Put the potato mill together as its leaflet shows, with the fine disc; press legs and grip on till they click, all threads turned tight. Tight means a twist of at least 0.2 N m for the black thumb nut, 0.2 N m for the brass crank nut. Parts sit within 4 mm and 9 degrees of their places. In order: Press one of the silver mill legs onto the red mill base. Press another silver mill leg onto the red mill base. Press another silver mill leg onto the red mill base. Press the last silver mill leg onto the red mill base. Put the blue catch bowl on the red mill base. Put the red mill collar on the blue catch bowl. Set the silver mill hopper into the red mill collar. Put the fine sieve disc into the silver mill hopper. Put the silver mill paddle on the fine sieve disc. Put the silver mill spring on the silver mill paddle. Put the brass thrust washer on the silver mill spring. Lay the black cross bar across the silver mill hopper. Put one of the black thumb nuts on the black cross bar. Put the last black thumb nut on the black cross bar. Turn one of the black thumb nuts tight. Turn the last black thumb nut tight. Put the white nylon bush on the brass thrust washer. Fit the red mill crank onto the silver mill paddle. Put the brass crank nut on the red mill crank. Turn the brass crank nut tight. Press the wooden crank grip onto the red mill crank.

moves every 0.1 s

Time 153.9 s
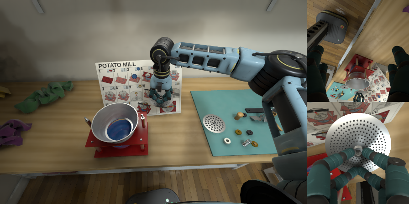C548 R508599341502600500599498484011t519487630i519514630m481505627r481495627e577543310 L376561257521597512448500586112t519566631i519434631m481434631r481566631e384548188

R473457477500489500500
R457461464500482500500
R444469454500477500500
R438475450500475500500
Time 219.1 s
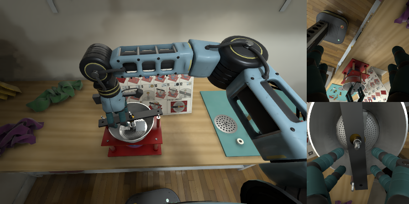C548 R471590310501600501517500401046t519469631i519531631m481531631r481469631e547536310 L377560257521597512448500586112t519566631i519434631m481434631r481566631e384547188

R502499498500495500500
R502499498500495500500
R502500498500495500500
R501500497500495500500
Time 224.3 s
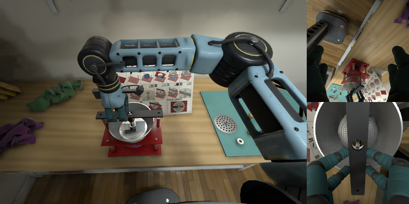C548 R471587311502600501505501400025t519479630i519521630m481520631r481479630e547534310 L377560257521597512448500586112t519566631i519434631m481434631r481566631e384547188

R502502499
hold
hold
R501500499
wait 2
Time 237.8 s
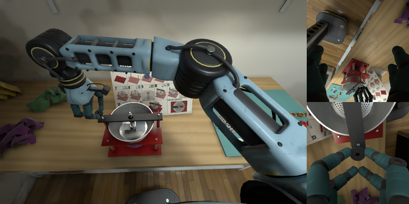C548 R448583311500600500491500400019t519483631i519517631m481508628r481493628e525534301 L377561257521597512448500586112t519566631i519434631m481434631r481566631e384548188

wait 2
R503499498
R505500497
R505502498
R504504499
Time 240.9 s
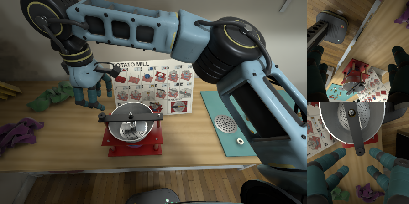C548 R462567311499600501483501401038t519473631i519527631m481525631r481475631e538526305 L377561257521597512448500586112t519566631i519434631m481434631r481566631e385548188

R582514504499515499500m500501500r500499500
R582523503499515499500
R581526503499514499500
R581526503499514498500
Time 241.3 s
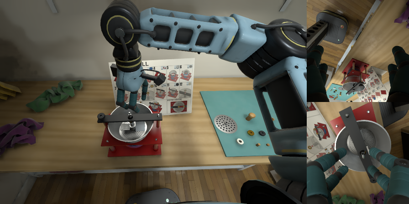C548 R489573313499600501466501406037t519473631i519527631m481526631r481474631e566529309 L377561257521597512449500586112t519566631i519434631m481434631r481566631e384548188

R581526502499515498500
R582526502499515498500
R582527503499515499500
R582527503499514499500
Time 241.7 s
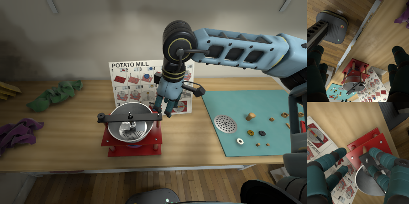C548 R517581315499600501450501413037t519473631i519527631m481526631r481474631e592536302 L377561257521597512448500586112t519566631i519434631m481434631r481566631e384548188

R581527503499514499500
R581527502499514499500
R581526503499515498500
R581526503499515498500
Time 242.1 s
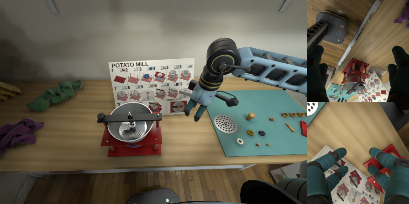C548 R544591317499600500436500423037t519473631i519527631m481526631r481474631e614544285 L376561257521597512448500586112t519566631i519434631m481434631r481566631e384548188

R581526503499515498500
R581527502500514499500
R581527502500514499500
R581526502500515499500
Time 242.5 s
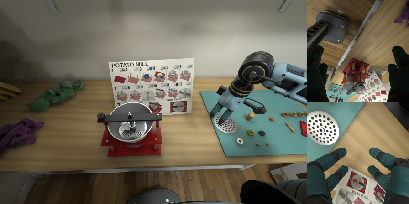C548 R571600318499600500424499435037t519474631i519527631m481526631r481474631e625549264 L376561257521597512448500586112t519566631i519434631m481434631r481566631e383548188

R581526503500515498500e509510454 Le499500500
R581526503500515498500e505509462
R581526503500514499500e503507468
R581526503500514499500e501504477
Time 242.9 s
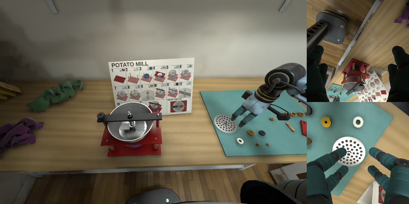C548 R595607320499600499415499447037t519474631i519527631m481526631r481474631e627552250 L376560257521597512448500586112t519566631i519434631m481434631r481566631e383547188

R581527503500515499500e501501485
R580528503500515498500e500501494
R576529502500514498500e500500502
R557531501501510498500e500500506
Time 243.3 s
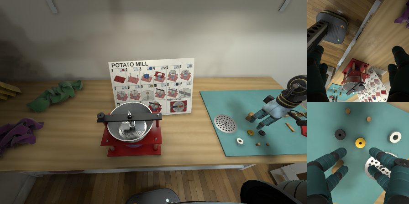C548 R625617322499600499406498465037t519474631i519527631m481526631r481474631e627552247 L376560257521597512448500586112t519566631i519434631m481434631r481566631e383547188

R534531501501506498500e499501506
R515523499
R505512499
hold
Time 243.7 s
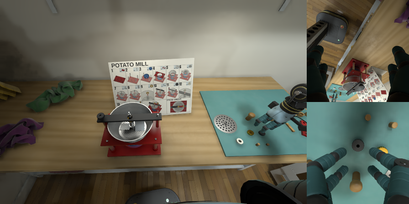C548 R634626322500600499405500470037t519474631i519527631m481526631r481474631e627553249 L376560257521597512448500586112t519566631i519434631m481434631r481566631e383547188

hold
hold
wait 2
R499500500
R498500500
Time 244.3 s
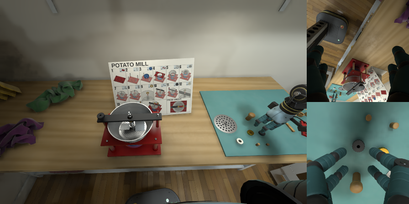C548 R634626322500600500405500470037t519474631i519527631m481526631r481474631e627553249 L376560257521597512448500586112t519566631i519434631m481434631r481566631e383547188

hold
hold
hold
R501509499
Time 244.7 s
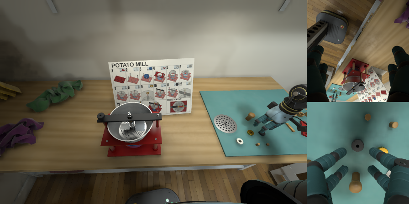C548 R634626322500600500405500470037t519474631i519527631m481526631r481474631e627553249 L376560257521597512448500586112t519566631i519434631m481434631r481566631e383547188

R501517499501501501500
R501521499
R501518499
R500511499500500500500
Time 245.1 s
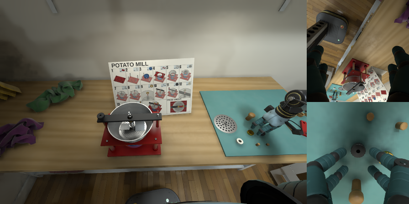C548 R634633322500600500404500470037t519474631i519527631m481526631r481474631e627553250 L376560257521597512448500586112t519566631i519434631m481434631r481566631e383547188

hold
hold
hold
R500500500500501500500t500506500i500494500m500494500r500506500 L512503508500494501500t500494500i500506500m500506500r500494500e502492498
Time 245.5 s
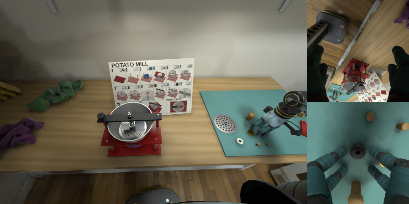C548 R634634322500600500405500470037t519474631i519527631m481526631r481474631e627553251 L376560257521597512448500586112t519566631i519434631m481434631r481566631e383547188

R500500500500502500500t500512500i500488500m500488500r500512500 L525506518499488502500t500488500i500512500m500512500r500488500e503484497
R501500500500503500500t500512500i500488500r500512500 L542511530498480503500t500488500i500512500m500512500r500488500e503473500
R501500499500503500500t500502499i500496499m500497499r500503499 L554514539497474504500t500489500i500511500m500511500r500489500e495476515
R501500499500504500500t500505498i500490496m500492497r500509497 L561516544497471503500t500489500i500511500m500511500r500489500e486485532
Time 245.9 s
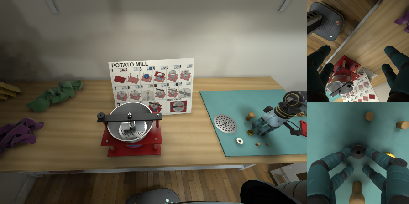C548 R634634322500600500404500473020t519483631i519519632m481516631r481484631e627553251 L388563266514598513432500574090t519553631i519446631m481446631r481554631e383540189

R500500500500504500500t500511495i500481492m500485493r500515493 L563517546497470503500t500489500i500511500m500511500r500489500e476502554
R500499500500504500500t500515494i500478490m500480491r500520491 L562517547497470502500t500489500i500511500m500511500r500489500
R500499500500503500500m500485493 L562517547497469502500t500489500i500511500m500511500r500489500
R500498499t500515494i500478490r500510495 L563517547497469501500t500489500i500511500m500511500r500489500e489544612
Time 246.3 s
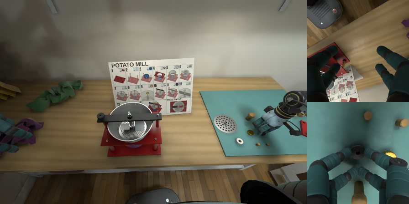C548 R634634322500600500403500478017t519484630i519517631m481506626r481495626e627553251 L412570284504599510409500541061t519538631i519460631m481460631r481540631e374545214

R500494499m500490496 L564517547496469500500t500488500i500511500m500511500r500489500e506535610
R500481499t500514495 L564516547496469500500t500495500i500512500m500512500r500488500e519514597
R498465499500498500500 L564515545495469500500t500494500i500505500m500505500r500495500e527495584
R491448498500489500500e501500494 L563515544496470500500i500506500m500506500r500494500e532481571
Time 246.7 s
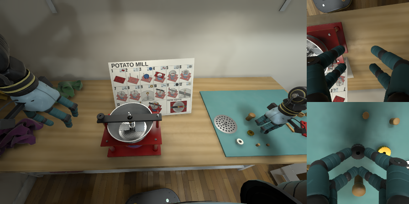C548 R634629322500600500403500478017t519484630i519517631m481506627r481494627e627553248 L431575299501600505400500509043t519530631i519470632m481470632r481530632e378553249

R482437498500477500500e500501488 L560515543496471500500t500494499i500506499m500506499r500494499e536472560
R471441498500464500500 L549513537497475499500t500499499i500502499m500502499r500498499e533469545
R464454497500455500500 L536511528498480499500i500501500m500501500r500499500e526474530
R460469497499449500500 L520506516t500501500e515484515
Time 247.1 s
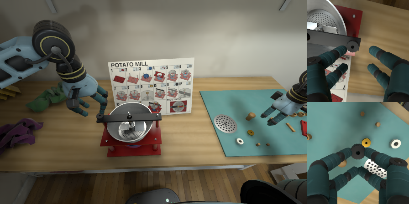C549 R624608322500600501421501439017t519484630i519517631m481506627r481494627e627553244 L450580313499600499403498477037t519526631i519473631m481473631r481527631e390543267

R458478497499447500500
R458485497499447500500 L501500501501498498500
R458488497499447501500
R458490497499448501500
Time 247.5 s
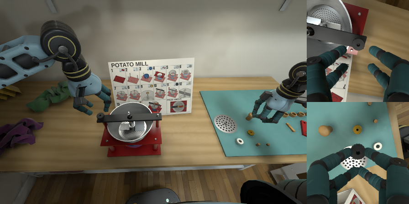C548 R610603321500600500473500404017t519484630i519517631m481506627r481494627e627552246 L451580314500600500404500474037t519526631i519473631m481473631r481527631e392541269

R459491498500448501500
R459491498500448500500
R459491498500448500500
R458490497500448500500
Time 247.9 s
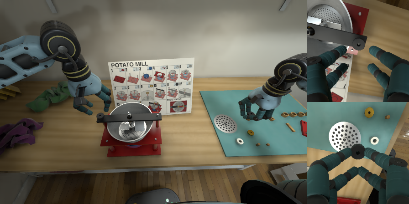C548 R596600320501600500534500406017t519484630i519517631m481506627r481494627e627551250 L451580314500600500404500474037t519526631i519473631m481473631r481527631e391541269

R459490497500448501500
R459490497500448501500
R459491498499448501500
R459491498500448500500
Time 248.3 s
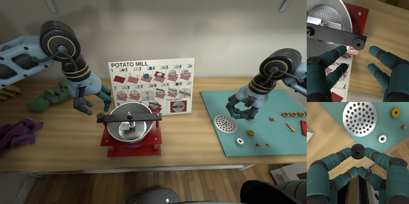C548 R582596320501600500583499444017t519484630i519517631m481506627r481494627e626550257 L451580314500600500403500474037t519526631i519473631m481473631r481527631e391541269

R459491498500448500500
R459490497500448500500
R459491497500448500500
R459491497500449501500e489491529 Le501500500
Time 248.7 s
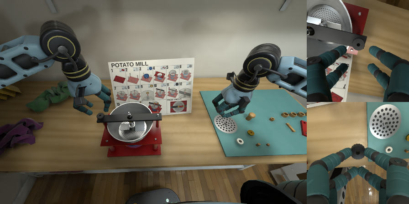C548 R568593319501600500600499504017t519484630i519517631m481506627r481494627e623549266 L451580314500600500403500474037t519526631i519473631m481473631r481527631e391541269

R459491497500449501500
R460490498500448501500
R460491497500448500500
R459491497500448500500
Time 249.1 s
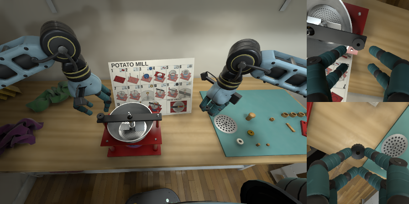C548 R554591319501600501579499562017t519484630i519517631m481506627r481494627e619545276 L451581314500600500403500474037t519526631i519473631m481473631r481527631e391541269

R459491497500448500500
R459490498499448501500
R460491498499448501500e475489530
R460491498500449501500e473490529
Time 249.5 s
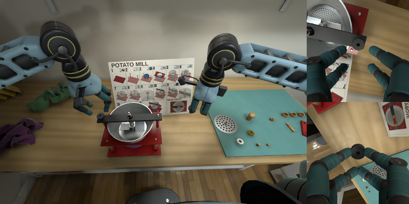C549 R540588318501600500527500596017t519484630i519517631m481506627r481494627e611543287 L451581314500600500403500474037t519526631i519473631m481473631r481527631e392541269

R460491497500449500500
R459491497500448500500
R459491497500448501500
R459491497500448501500
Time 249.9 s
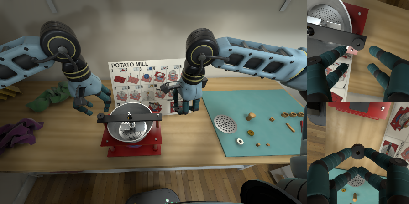C548 R528585317501600500473500596017t519484630i519517631m481506627r481494627e600540297 L451581314500600500403500474037t519526631i519473631m481473631r481527631e392541269

R460491497500448501500e466495522
R460491498500448500500e466493520
R461491498500449501500
R465496498500455501500
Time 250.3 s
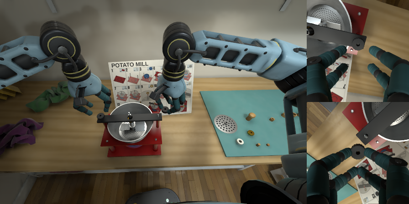C549 R512582317500600500418500557017t519484630i519517631m481506627r481494627e588538304 L451581314500600500404500474037t519526631i519473631m481473631r481527631e392541269

R472501498500464501500
R483504498501478500500
R493504498501489501500
R499503498
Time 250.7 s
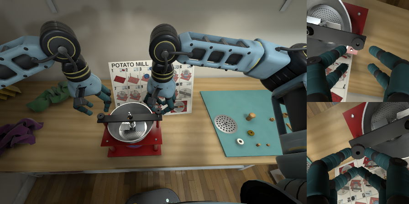C549 R507583316500600500406500534017t519484630i519517631m481506627r481494627e582539307 L451581314500600500403500474037t519526631i519473631m481473631r481527631e392541268

hold
R501500499
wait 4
R501499498 L500499499
hold
hold
hold
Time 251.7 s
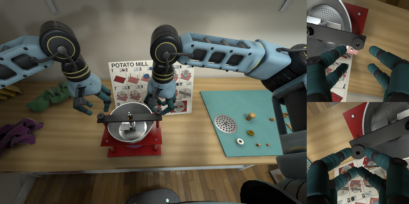C549 R507583316499600501406499533017t519484630i519517631m481506627r481494627e582539307 L451581314500600500403500474037t519526631i519473631m481473631r481527631e392541268

R501502499 L500506499
R501505499 L500511499500501501500
R501506499501500500500 L500515499
R501506500 L501514499
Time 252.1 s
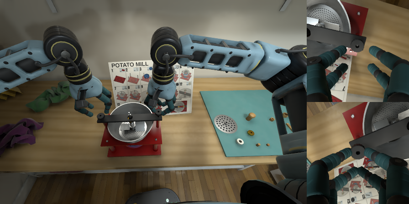C549 R507584316499600501406499533017t519484630i519517631m481506627r481494627e582539307 L451584314500600500403500475037t519526631i519473631m481473631r481527631e392542269

R501506499 L501513499
R501506499 L501512498
R500505499 L500508498
R500505499
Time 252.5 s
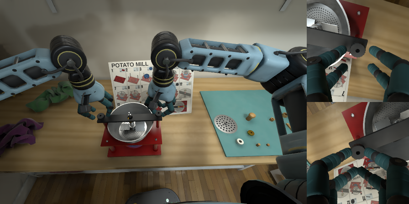C549 R507586316499600501406499533017t519484630i519517631m481506627r481494627e583540307 L451588314499600500403499475037t519526631i519473631m481473631r481527631e391544268

R500505499
R501505499
hold
hold
